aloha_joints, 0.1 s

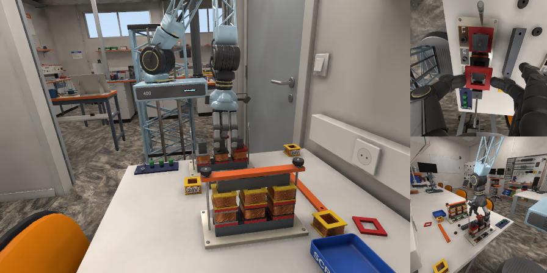R joints -63 36 -35 129 35 31 0, 459 247 152, -5 -9 -100, 100 2 -5, 47, tips 0 -37 160, 30 95 176, 0 33 161, -30 96 176. Torso joints 535. Camera 1231 133 430, -94 7 -34, 9 99 -6
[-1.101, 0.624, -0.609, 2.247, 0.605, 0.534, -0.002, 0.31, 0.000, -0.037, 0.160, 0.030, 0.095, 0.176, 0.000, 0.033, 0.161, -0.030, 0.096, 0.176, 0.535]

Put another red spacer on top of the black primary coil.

[-1.054, 0.641, -0.579, 2.225, 0.619, 0.577, -0.029, 0.21, 0.000, -0.033, 0.158, 0.030, 0.095, 0.176, 0.000, 0.027, 0.159, -0.030, 0.097, 0.176, 0.535]
